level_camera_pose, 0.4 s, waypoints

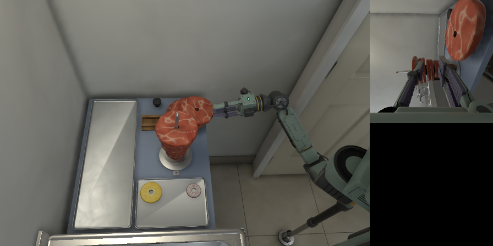R 172 938 674, -98 12 -14, 13 99 -1, 33. Base. Camera 1089, 4 84 54, 100 -4 0
R543735419402512486513599499033 B500500500

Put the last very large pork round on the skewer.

R552748428402520509520598498033
